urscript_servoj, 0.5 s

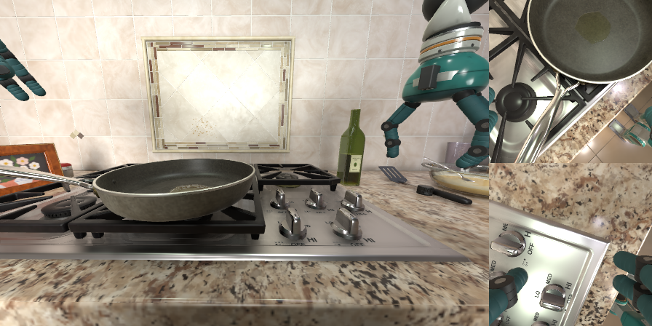R joints 114 76 -101 95 -69 82 16, 481 -314 151, 2 -2 -100, -93 -36 -1, 75, tips 0 -47 145, 12 46 147, -12 46 147. L joints 95 99 -65 106 -62 75 -103, 449 325 260, 34 -34 -88, -71 -70 0, 126, tips 0 76 145, 12 -74 147, -12 -74 147. Torso joints 483. Base. Head 0 10. Camera 201 0 185, 98 0 -18, 0 -100 0
servoj([1.9936, 1.3351, -1.7642, 1.6542, -1.2125, 1.4303, 0.2717]) # right
rq_move(102) # right
set_thumb([0.000, -0.047, 0.145]) # right
set_index([0.012, 0.046, 0.147]) # right
set_middle([-0.012, 0.046, 0.147]) # right
servoj([1.6564, 1.7358, -1.1326, 1.8487, -1.0769, 1.3130, -1.8061]) # left
rq_move(0) # left
set_thumb([0.000, 0.076, 0.145]) # left
set_index([0.012, -0.074, 0.147]) # left
set_middle([-0.012, -0.074, 0.147]) # left
set_torso([0.483])
set_base([0.000, 0.000, 0.0000])
set_head([-0.0010, 0.1813])

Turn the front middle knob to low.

servoj([2.0719, 1.2228, -1.8388, 1.6643, -1.1421, 1.3828, 1.1815]) # right
rq_move(101) # right
servoj([1.6565, 1.7358, -1.1325, 1.8476, -1.0767, 1.3132, -1.8070]) # left
